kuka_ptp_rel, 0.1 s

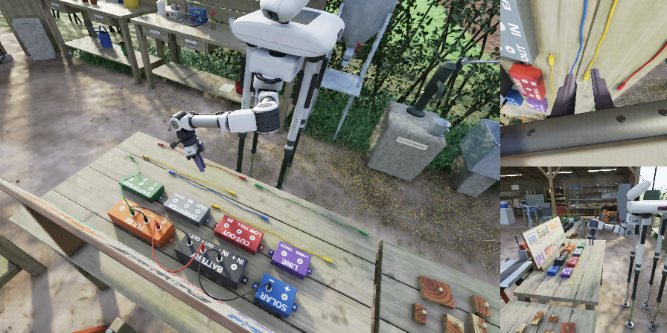R joints -26 107 103 118 -95 -98 -27, 625 -120 119, 8 46 -88, -87 -40 -28, 22. Torso joints 668. Base. Camera 1208 311 854, -67 -24 -71, -42 90 9

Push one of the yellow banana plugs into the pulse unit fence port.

PTP_REL {A1 -0.86, A2 -0.32, A3 1.93, A4 0.95, A5 0.87, A6 -1.56, A7 4.71}
